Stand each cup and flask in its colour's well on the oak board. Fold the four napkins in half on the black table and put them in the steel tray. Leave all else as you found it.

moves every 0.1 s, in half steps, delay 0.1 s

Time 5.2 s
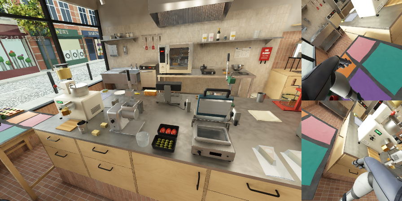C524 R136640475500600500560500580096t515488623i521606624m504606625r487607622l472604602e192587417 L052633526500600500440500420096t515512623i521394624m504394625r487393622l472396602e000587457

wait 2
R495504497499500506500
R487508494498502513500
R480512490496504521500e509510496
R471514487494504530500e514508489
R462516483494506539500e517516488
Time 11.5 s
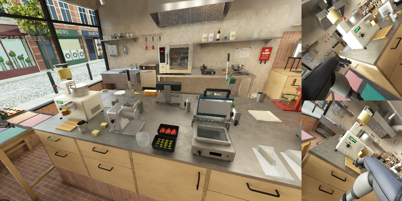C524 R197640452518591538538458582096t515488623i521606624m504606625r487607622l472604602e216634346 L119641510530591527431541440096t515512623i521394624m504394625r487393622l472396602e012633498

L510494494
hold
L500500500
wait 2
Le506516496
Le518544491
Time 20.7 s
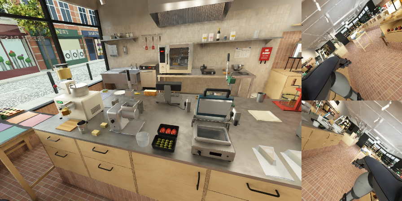C524 R187615293542591495590458489096t515488623i521606624m504606625r487607622l472604602e114653286 L218615383536591479422542546096t515512623i521394624m504394625r487393622l472396602e164653434

R501500503
hold
hold
hold
B501500500
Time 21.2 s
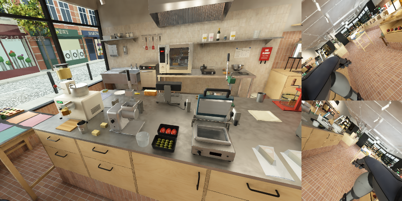C524 R188615294542591495590458489096t515488623i521606624m504606625r487607622l472604602e114653286 L218615384536591479422542546096t515512623i521394624m504394625r487393622l472396602e164653435

B504500500
B508500500
B512500500
B516500500
B519500500
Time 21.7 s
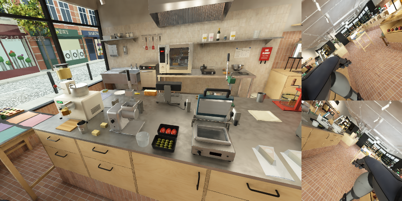C524 R192615292542591495590458489096t515488623i521606624m504606625r487607622l472604602e119653284 L223615382536591478422542546096t515512623i521394624m504394625r487393622l472396602e169653433

B523500500
B527500501
B530500501
B533500501
B537500501
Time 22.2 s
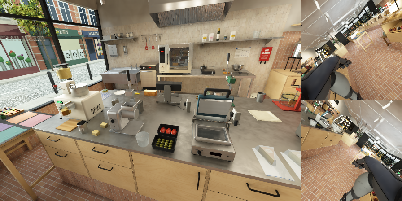C524 R207615287542591495590458489096t515488623i521606624m504606625r487607622l472604602e134653280 L237615378536591479422542546096t515512623i521394624m504394625r487393622l472396602e183653428

B540500501
B543500501
B546500501
B549500501
B552500501
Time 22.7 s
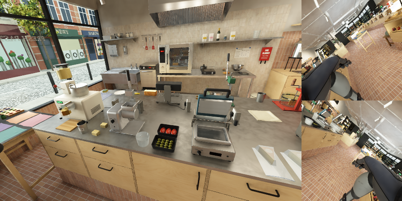C524 R231615280542591495590458490096t515488623i521606624m504606625r487607622l472604602e157653272 L261615371536591479422542546096t515512623i521394624m504394625r487393622l472396602e207653421

B555500501
B557500501
B559500501
B562500501
B564500501
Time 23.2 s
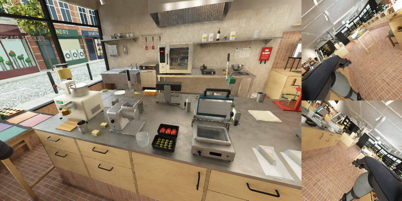C524 R262615270542591495590458490096t515488623i521606624m504606625r487607622l472604602e188653262 L291615361536591479422542546096t515512623i521394624m504394625r487393622l472396602e237653411

B566500501
B567500501
B569500501
B570500502
B571500502
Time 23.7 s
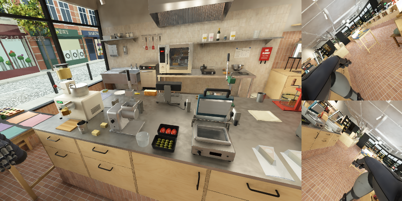C524 R298615259542591496590458490096t515488623i521606624m504606625r487607622l472604602e225653251 L327615350536591479421542545096t515512623i521394624m504394625r487393622l472396602e273653400

B573500502
B574500501
B574500501
B574500501
B575500502
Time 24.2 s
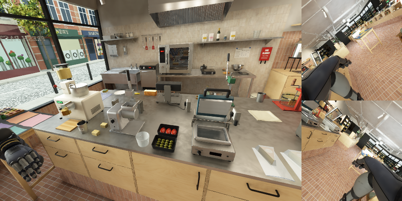C524 R338615247542591496590458491096t515488623i521606624m504606625r487607622l472604602e264653238 L366615338537591479421542545096t515512623i521394624m504394625r487393622l472396602e311653388

B575500502
B574500502
B574500501
B574500501
B573500501
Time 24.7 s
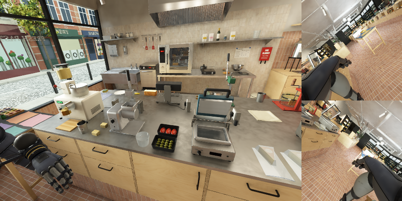C524 R378615236542591496590458491096t515488623i521606624m504606625r487607622l472604602e304653226 L406615326537591479421542545096t515512623i521394624m504394625r487393622l472396602e351653376

B572500502
B571500502
B570500502
B568500501
B566500501
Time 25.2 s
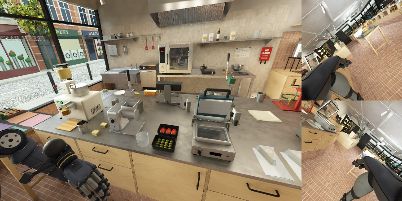C524 R416615225542591496590458492096t515488623i521606624m504606625r487607622l472604602e342653215 L443615316537591480421542544096t515512623i521394624m504394625r487393622l472396602e388653365

B565500501
B563500501
B561500501
B558500501
B556500501
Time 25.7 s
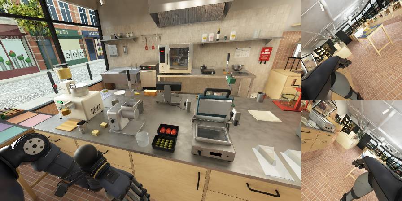C524 R449615215542591496590458492096t515488623i521606624m504606625r487607622l472604602e376653205 L477615306537591480421542544096t515512623i521394624m504394625r487393622l472396602e421653355

B553500501
B551500501
B548500501
B545500501
B542500501
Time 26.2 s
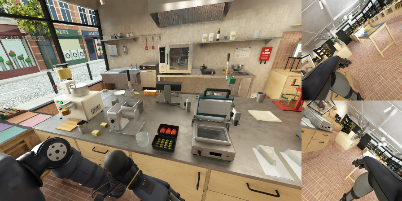C524 R476615207542591497590458492096t515488623i521606624m504606625r487607622l472604602e402653197 L503615299537591480420542544096t515512623i521394624m504394625r487393622l472396602e447653347

B538500501
B535500501
B532500501
B529500501
B525500500
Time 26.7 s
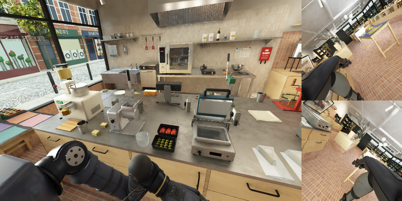C524 R495615202542591497590458493096t515488623i521606624m504606625r487607622l472604602e421653192 L521615294537591480420542543096t515512623i521394624m504394625r487393622l472396602e465653342

B521500500
B517500500
B514500500
B510500500
B506500500
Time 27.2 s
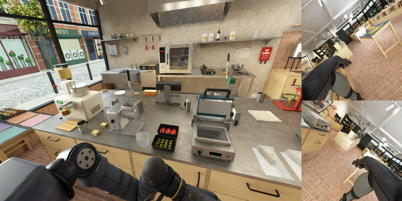C524 R503615200542591497590458493096t515488623i521606624m504606625r487607622l472604602e430653189 L530615291537591480420542543096t515512623i521394624m504394625r487393622l472396602e474653340

hold
B502500499
B505500499
B510500499
B514500500
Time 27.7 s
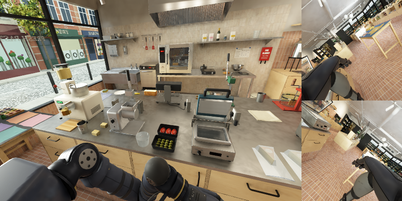C524 R505614199542590497590457493096t515488623i521606624m504606625r487607622l472604602e432653189 L532614291537591480420542543096t515512623i521394624m504394625r487393622l472396602e477653339

B518500500
B522500500
B526500500
B529500500
B533500500
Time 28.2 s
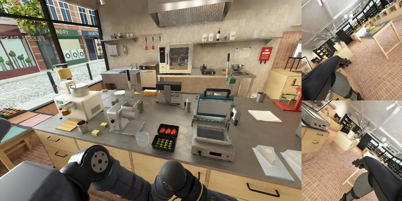C524 R518615195542591497590458493096t515488623i521606624m504606625r487607622l472604602e445653185 L544615287537591480420542543096t515512623i521394624m504394625r487393622l472396602e489653335

B537500500
B541500499
B544500499
B547500499
B550500499
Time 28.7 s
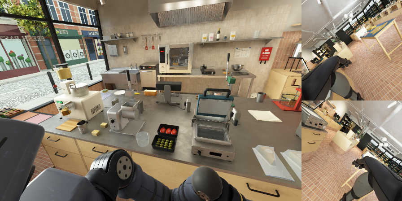C524 R540615189542591497590458492096t515488623i521606624m504606625r487607622l472604602e467653178 L567615280537591480420542544096t515512623i521394624m504394625r487393622l472396602e511653328

B553500499
B556500499
B559500499
B562500499
B564500499
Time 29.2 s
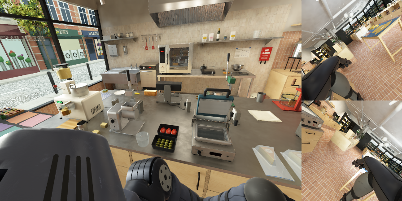C524 R570615179542591496590458492096t515488623i521606624m504606625r487607622l472604602e497653169 L597615270537591480421542544096t515512623i521394624m504394625r487393622l472396602e542653319

B565500498
B567500498
B569500499
B570500499
B572500498
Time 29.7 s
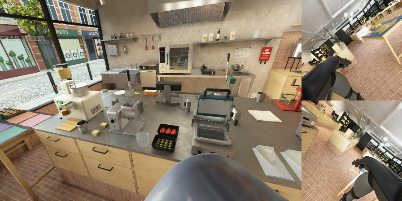C524 R606615168542591496590458492096t515488623i521606624m504606625r487607622l472604602e532653158 L633615259537591479421542544096t515512623i521394624m504394625r487393622l472396602e578653308

B573500498
B573500499
B574500499
B574500498
B574500498
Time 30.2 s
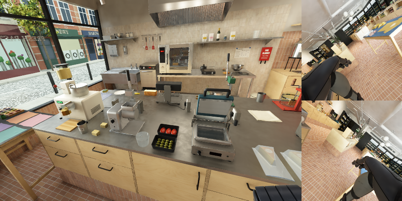C524 R644615155542591496590458491096t515488623i521606624m504606625r487607622l472604602e571653146 L673615246537591479421542545096t515512623i521394624m504394625r487393622l472396602e618653295

B574500499
B574500499
B573500498
B572500498
B571500499
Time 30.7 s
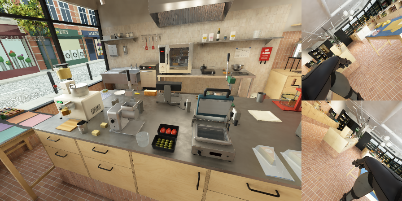C524 R683615142542591496590458491096t515488623i521606624m504606625r487607622l472604602e609653133 L712615233536591479421542545096t515512623i521394624m504394625r487393622l472396602e657653283

B570500499
B568500499
B566500499
B565500498
B563500498
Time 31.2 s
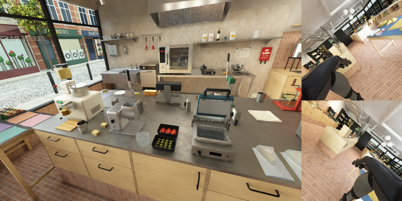C524 R719615130542591496590458490096t515488623i521606624m504606625r487607622l472604602e645653122 L748615221536591479421542545096t515512623i521394624m504394625r487393622l472396602e693653271

B560500499
B557500499
B555500499
B552500499
B549500499
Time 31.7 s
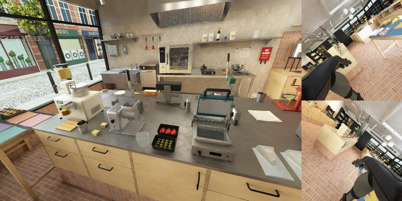C524 R748615120542591495590458490096t515488623i521606624m504606625r487607622l472604602e675653112 L778615211536591479422542546096t515512623i521394624m504394625r487393622l472396602e723653261

B546500499
B542500499
B539500499
B536500499
B532500500
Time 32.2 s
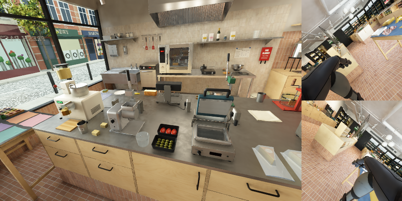C524 R770615113542591495590458490096t515488623i521606624m504606625r487607622l472604602e696653105 L800615203536591479422542546096t515512623i521394624m504394625r487393622l472396602e745653253

B527500500
B524500500
B520500499
B516500500
B512500500
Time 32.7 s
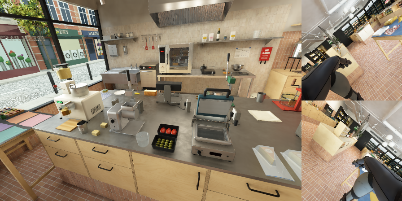C524 R782615108542591495590458489096t515488623i521606624m504606625r487607622l472604602e708653101 L812615199536591479422542546096t515512623i521394624m504394625r487393622l472396602e757653249

B508500500
hold
hold
hold
hold
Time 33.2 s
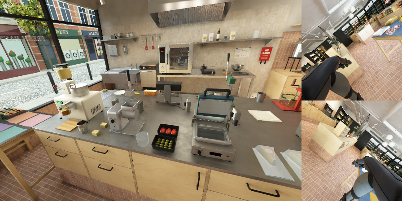C524 R783615108542591495590458489096t515488623i521606624m504606625r487607622l472604602e710653100 L813615198536591479422542546096t515512623i521394624m504394625r487393622l472396602e759653249

hold
hold
B502500500
B508500500
B515500500
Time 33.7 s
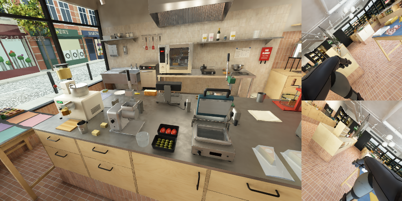C524 R784614108542590495590457489096t515488623i521606624m504606625r487607622l472604602e711653099 L814614198536591479422542546096t515512623i521394624m504394625r487393622l472396602e761653248

B521500500
B528500500
B535500500
B541500500
B546500501
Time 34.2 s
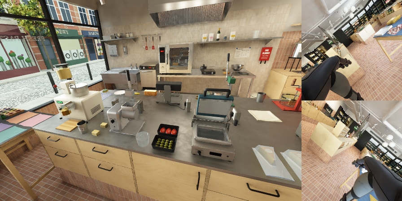C524 R800615102542591495590457490096t515488623i521606624m504606625r487607622l472604602e727653094 L830615193536591479422542546096t515512623i521394624m504394625r487393622l472396602e777653243

B551500501
B556500501
B560500501
B564500501
B566500501
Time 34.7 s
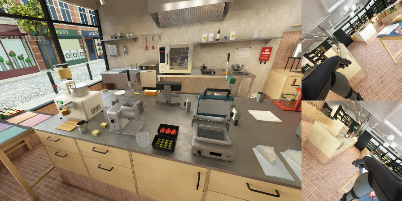C524 R831615093542591495590458490096t515488623i521606624m504606625r487607622l472604602e758653084 L861615183536591479422542546096t515512623i521394624m504394625r487393622l472396602e806653233

B568500501
B570500501
B571500502
B571500502
B571500501
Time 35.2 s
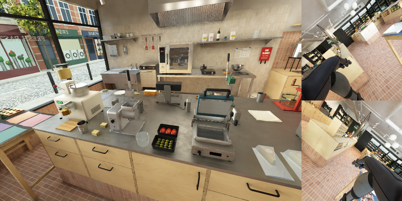C524 R869615081542591496590458490096t515488623i521606624m504606625r487607622l472604602e795653073 L898615172536591479421542545096t515512623i521394624m504394625r487393622l472396602e843653222

B570500501
B567500501
B564500501
B562500501
B558500501
